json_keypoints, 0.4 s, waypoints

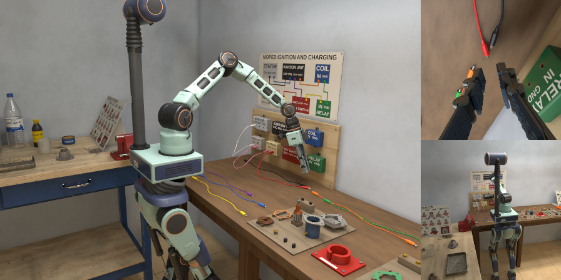R 591 -192 100, 17 -30 -94, 85 52 -1, 21. Base. Camera -521 -1186 599, 50 83 -25, 86 -52 0
{"arm": {"points": [570.1, -156.4, 212.4, 573.3, -202.7, 99.8, 608.6, -181.1, 99.6]}, "base": [0.0, 0.0, 0.000]}

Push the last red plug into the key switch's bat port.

{"arm": {"points": [569.4, -160.6, 211.4, 572.4, -207.3, 99.0, 608.1, -186.4, 98.9]}, "base": [0.2, 0.0, 0.000]}
